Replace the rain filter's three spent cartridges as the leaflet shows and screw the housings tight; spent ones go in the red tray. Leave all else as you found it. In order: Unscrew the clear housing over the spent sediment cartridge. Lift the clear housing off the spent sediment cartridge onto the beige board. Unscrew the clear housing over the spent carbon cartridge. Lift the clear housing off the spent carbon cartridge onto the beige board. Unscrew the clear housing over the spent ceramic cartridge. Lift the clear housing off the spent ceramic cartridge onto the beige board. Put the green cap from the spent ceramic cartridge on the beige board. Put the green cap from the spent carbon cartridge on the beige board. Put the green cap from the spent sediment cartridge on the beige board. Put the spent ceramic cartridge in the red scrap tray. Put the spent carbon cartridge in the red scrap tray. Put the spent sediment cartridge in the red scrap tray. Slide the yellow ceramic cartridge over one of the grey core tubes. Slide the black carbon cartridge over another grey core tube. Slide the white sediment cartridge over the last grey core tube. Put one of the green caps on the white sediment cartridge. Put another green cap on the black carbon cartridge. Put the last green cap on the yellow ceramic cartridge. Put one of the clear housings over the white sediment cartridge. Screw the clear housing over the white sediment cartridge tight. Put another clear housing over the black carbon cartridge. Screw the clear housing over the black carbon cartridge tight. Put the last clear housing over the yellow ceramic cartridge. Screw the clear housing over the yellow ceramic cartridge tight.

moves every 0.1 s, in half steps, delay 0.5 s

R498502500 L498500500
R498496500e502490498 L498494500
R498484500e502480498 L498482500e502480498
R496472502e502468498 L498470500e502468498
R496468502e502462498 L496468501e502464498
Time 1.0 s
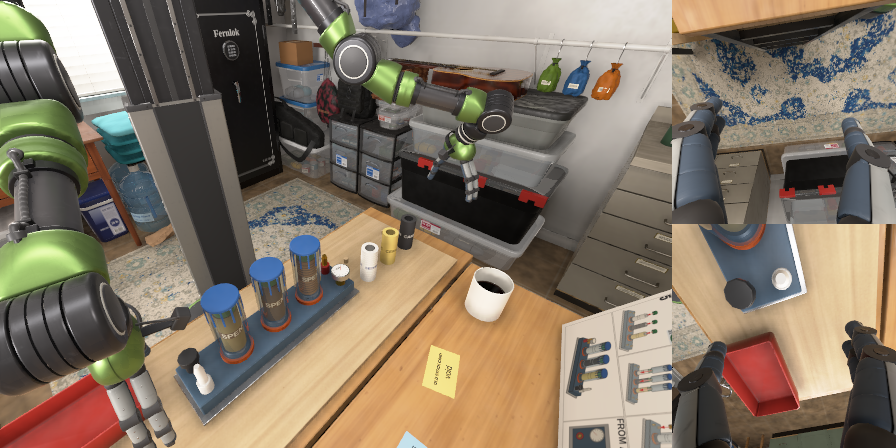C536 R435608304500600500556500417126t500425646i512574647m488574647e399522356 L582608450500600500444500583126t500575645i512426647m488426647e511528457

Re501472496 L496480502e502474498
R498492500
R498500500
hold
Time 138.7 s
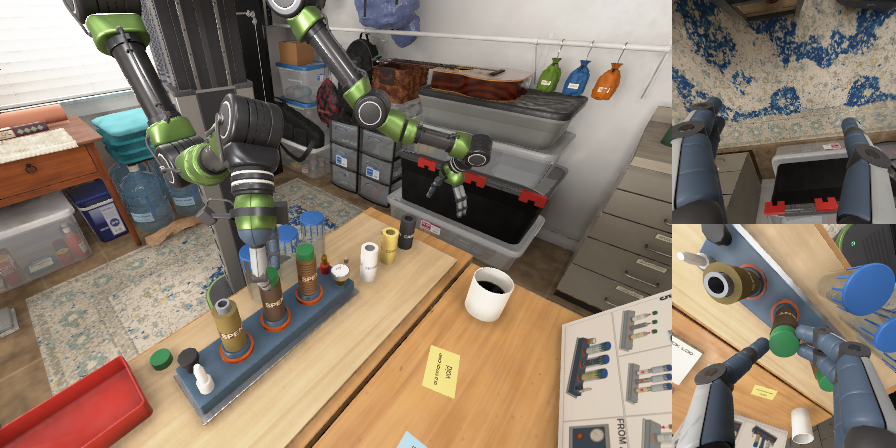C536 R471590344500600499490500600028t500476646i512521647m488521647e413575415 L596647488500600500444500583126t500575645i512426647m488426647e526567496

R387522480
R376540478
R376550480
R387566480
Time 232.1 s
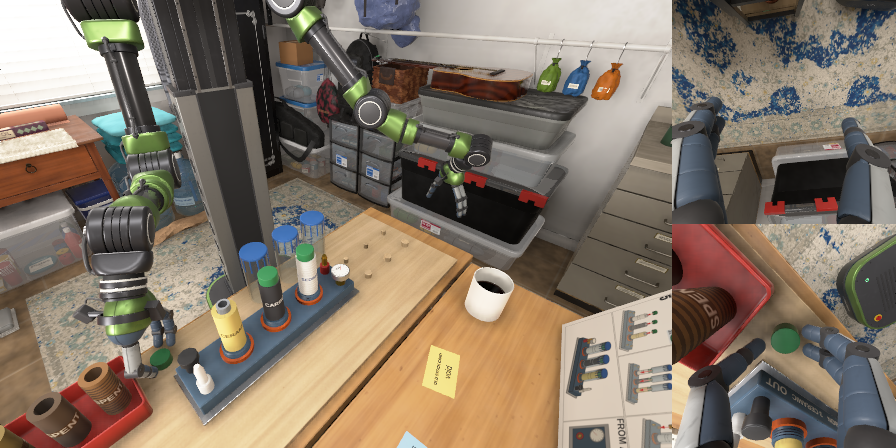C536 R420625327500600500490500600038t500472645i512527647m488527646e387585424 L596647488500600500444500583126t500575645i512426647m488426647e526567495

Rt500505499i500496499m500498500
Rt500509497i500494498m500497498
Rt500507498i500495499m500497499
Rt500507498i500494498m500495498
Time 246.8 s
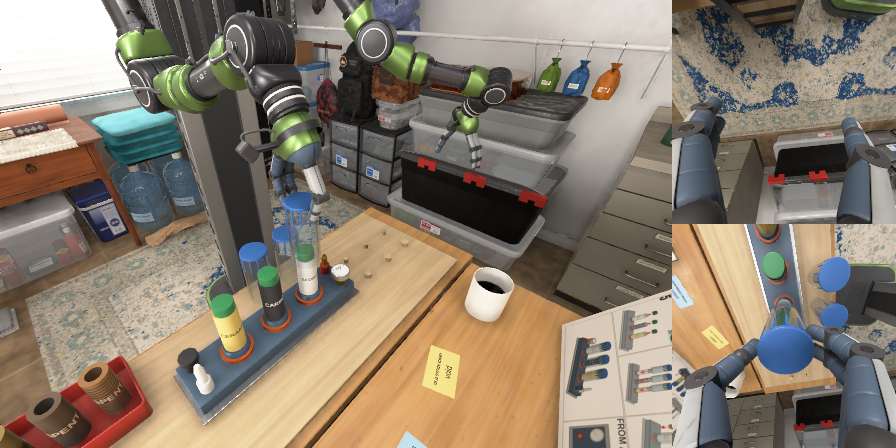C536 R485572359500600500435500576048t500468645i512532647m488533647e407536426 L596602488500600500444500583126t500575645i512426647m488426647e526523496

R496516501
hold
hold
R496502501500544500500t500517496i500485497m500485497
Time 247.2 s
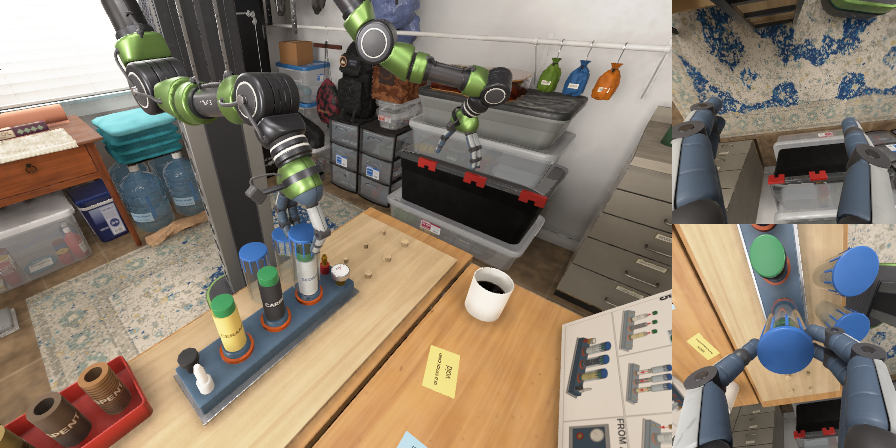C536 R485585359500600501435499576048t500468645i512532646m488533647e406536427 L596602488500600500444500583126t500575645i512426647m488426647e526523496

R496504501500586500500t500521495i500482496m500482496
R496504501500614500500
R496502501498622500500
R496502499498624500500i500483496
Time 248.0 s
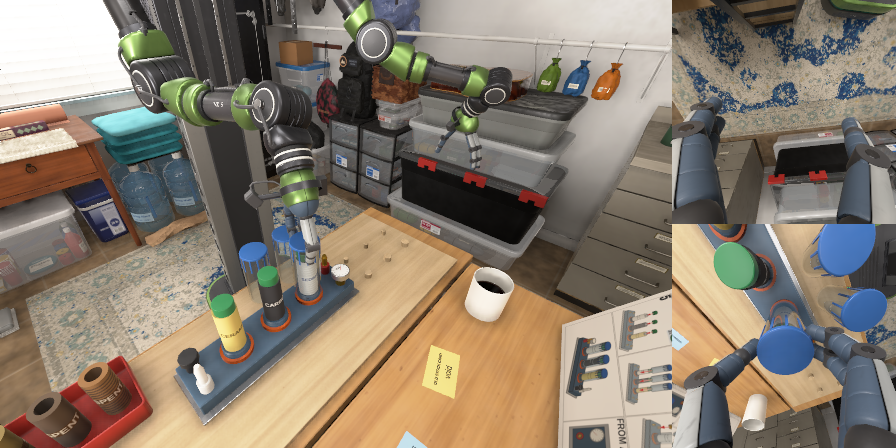C536 R485589359500600501472499596047t500468645i512532646m488532646e409535426 L596602488500600500444500583126t500575645i512426647m488426647e526522496

R496502499502616502500t500514497i500488498m500488498
R496502499502578502500t500505499i500496499m500496499
Rt500499500i500501500m500501500
Rt500498500i500502500m500502500
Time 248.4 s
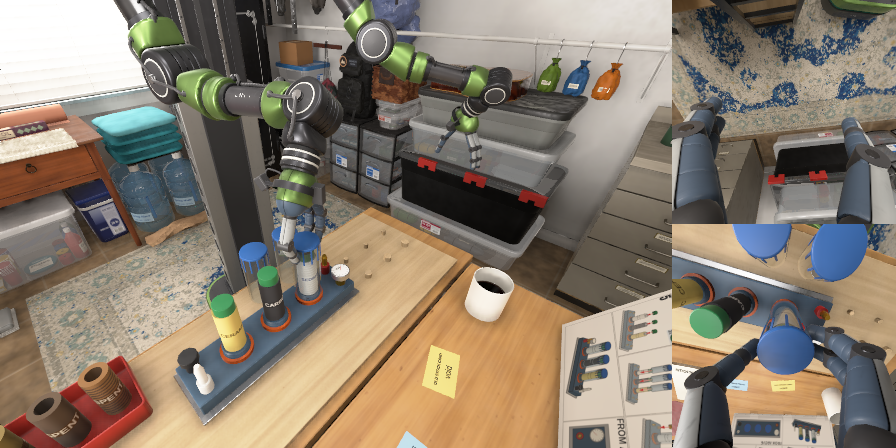C536 R485589360501600500547500588047t500468645i512532646m488533646e419529422 L596602488500600500444500583126t500575645i512426647m488426647e526523496

Rt500497500i500502500m500502500
Rt500496500i500503500m500503500
Rt500495500i500504500m500504500
Rm500503500
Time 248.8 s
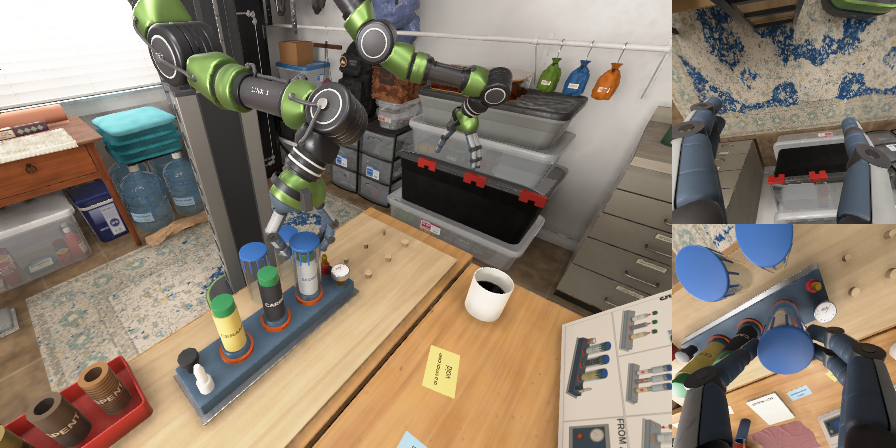C536 R485589360500600500592500538048t500468645i512533646m488533646e430519414 L596602488500600500444500583126t500575645i512426647m488426647e526523496

R496500502500492500500m500501500
R498500502500458500500t500499501
R498500500500418500500i500500501
R498500500500392498500i500499500
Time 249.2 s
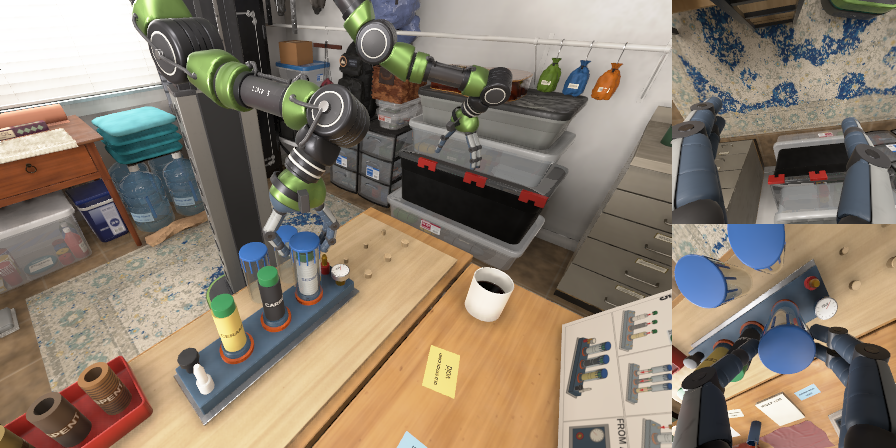C536 R484589360500600500594500534055t500465645i512536646m488536646e430518413 L596602488500600500444500583126t500575645i512426647m488426647e526523496

R496500501498382498500i500499500
R496502501498380500500
R498502500498380500500
R498502498498380500500
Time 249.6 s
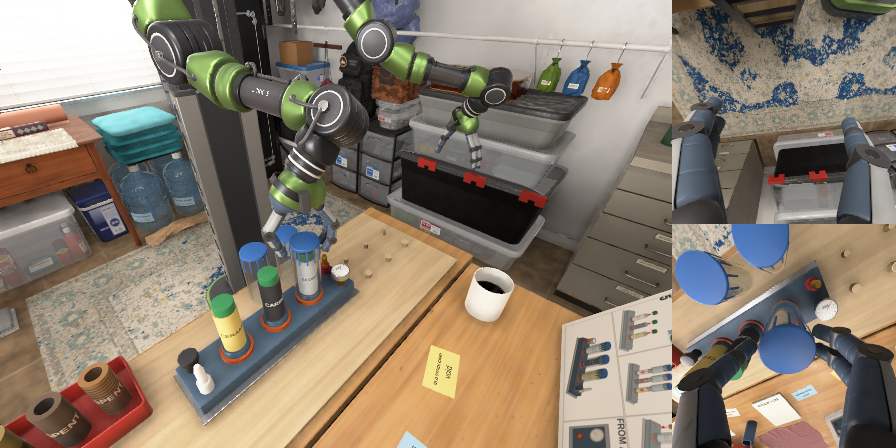C536 R485589359500600500588500548061t500461645i512539646m488539646e427522416 L596602488500600500444500583126t500575645i512426647m488426647e526523496

R498502500498380498500
R498500500498380498500 L498500500
R498500500498388498500t500504500i500496500m500496500
R498498498498422498500t500505500i500495500m500495500
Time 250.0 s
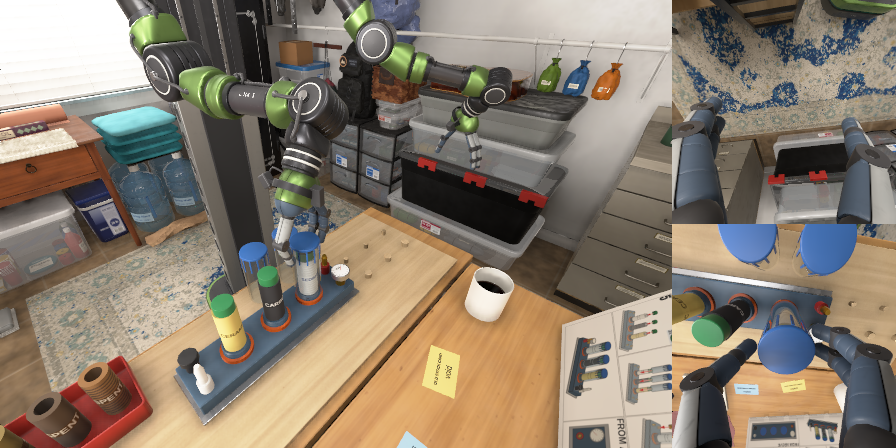C536 R485589360500600501541499591061t500461646i512538647m488539646e419529422 L596602488500600500444500583126t500575645i512426647m488426647e526523496

R498500498500460498500t500505500i500495500m500495500
R498500500500484500500t500505500i500495500m500495500
R498502500500500500500t500503499i500498500m500498500
R498502500500540500500t500517496i500487498m500488498
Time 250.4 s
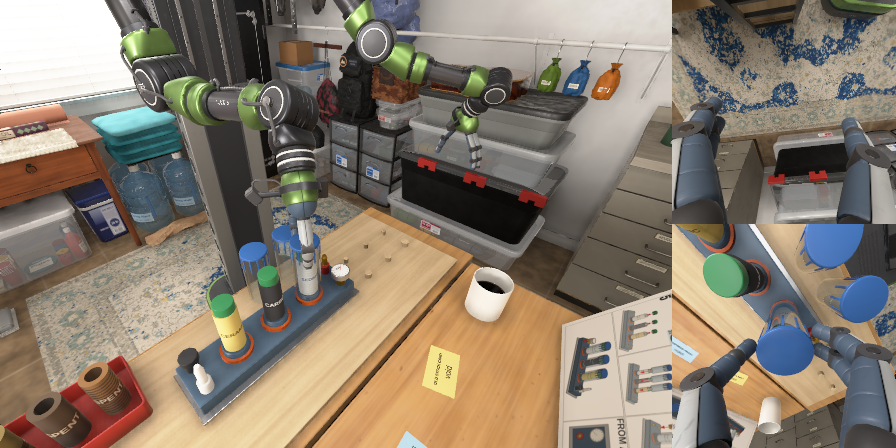C536 R485589360500600501467499595061t500461646i512538647m488539646e409535427 L596602488500600500444500583126t500575645i512426647m488426647e526523495

R496502501502584500500t500529489i500477494m500477494
R496500501500612500500t500532488i500475493m500474493
R496500501500622500500t500530489m500476493
R496500501498624500500t500526491i500478494m500478494
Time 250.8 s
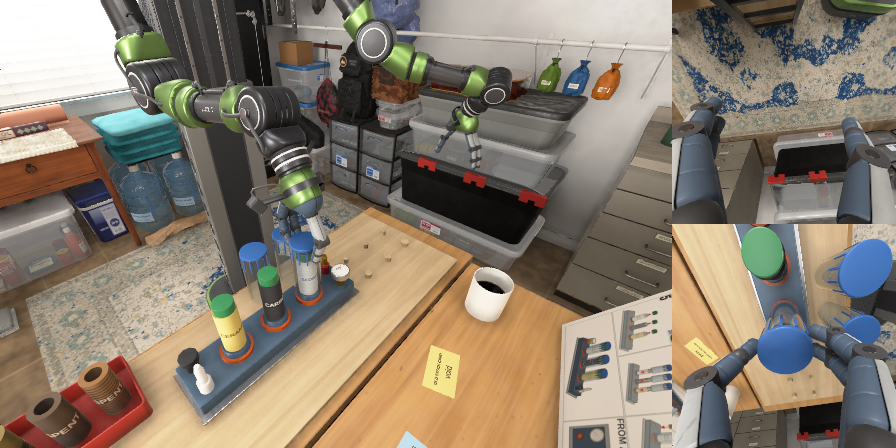C536 R485589359500600500436500577051t500466646i512534647m488534647e406536427 L596602488500600500444500583126t500575645i512426647m488426647e526523496

R496498501498624500500t500524493i500480495m500479495
R496498501498624500500t500522494i500481496m500481496
R496498501500624502500t500521494i500482496
R496498501500624502500m500482496
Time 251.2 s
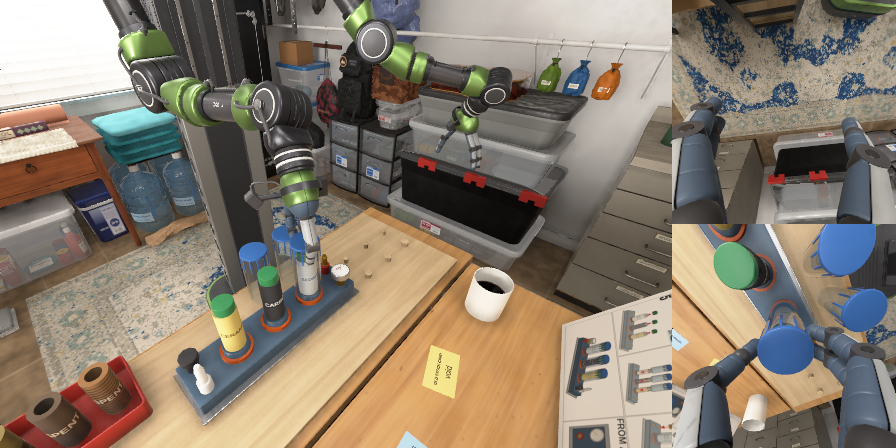C536 R485589359500600501472499596047t500468645i512532646m488533646e409535426 L596602488500600500444500583126t500575645i512426647m488426647e526523496

R496498501500618502500t500516496i500487497m500487497
R496498501500580502500t500505499i500495499m500495499
Rt500499500i500501500m500501500
R496500499500508500500t500498500i500502500m500502500
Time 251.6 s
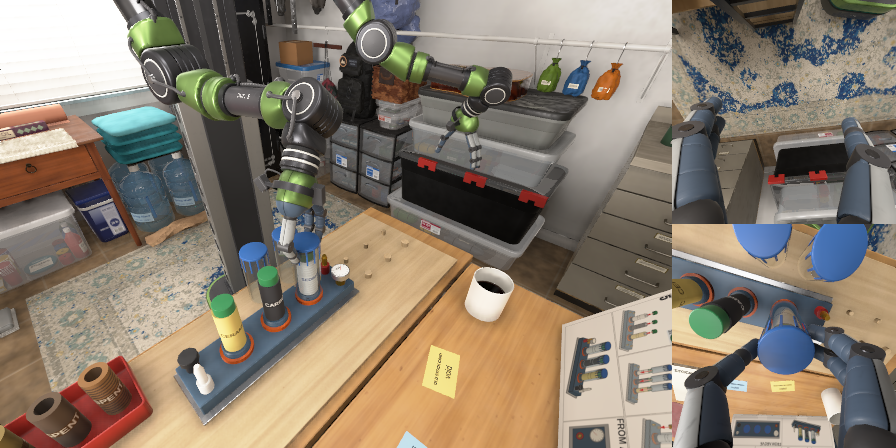C536 R485589360501600500547499588047t500468645i512532647m488533646e419529422 L596602488500600500444500583126t500575645i512426647m488426647e526523496

R496500499500492500500t500497500i500503500m500503500
R498500498500456500500t500496500i500504500m500504500
R498502498500418500500t500495500i500504500m500504500
R498502500500392500500m500502500
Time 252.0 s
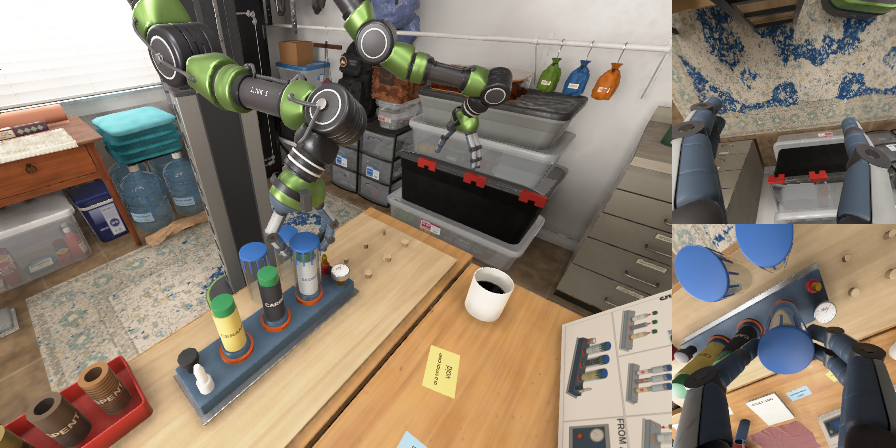C536 R485589360501600500592499538048t500468645i512533647m488533646e429519414 L596602488500600500444500583126t500575645i512426647m488426647e526523496

R496502501498382500500i500501500
R498500500498380500500t500499501
R498502502498380500500
R498500500498382498500
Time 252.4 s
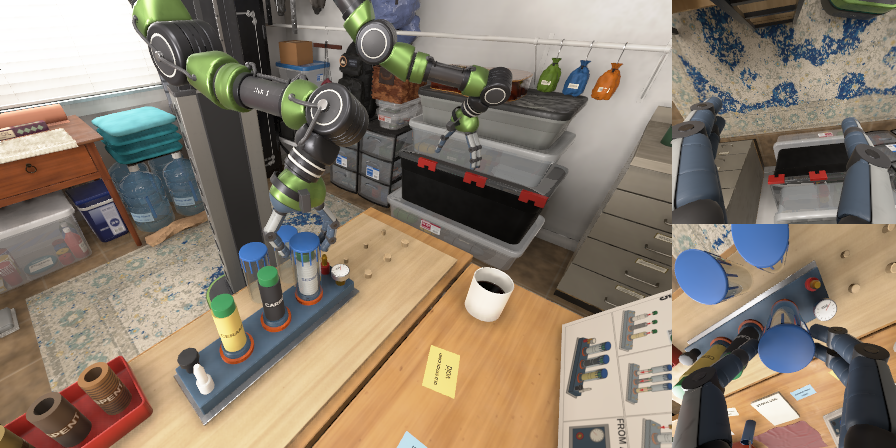C536 R485589359501600500590499543055t500465645i512536647m488537646e429520415 L596602488500600500444500583126t500575645i512426647m488426647e526523496

R498502500498382498500
R498502498498382498500
R498502500498388498500t500504500i500496500m500496500
R498500498498422498500t500505500i500495500m500495500
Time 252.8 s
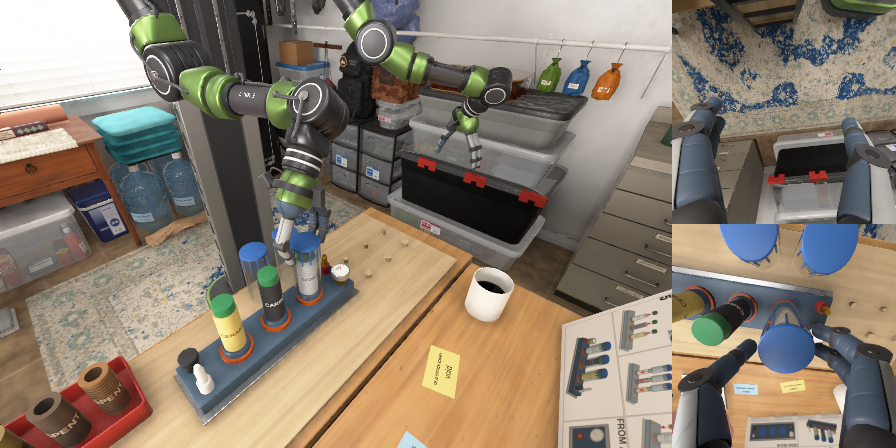C536 R485589359500600501532499595061t500461645i512539647m488539646e416531424 L596602488500600500444500583126t500575645i512426647m488426647e526523496

R498500498500460498500t500505500i500495500m500495500
R496500501500484500500t500505500i500495500m500495500
R496502501500500500500t500504499i500497500m500498500
R496502501500540500500t500515496i500488498m500489498
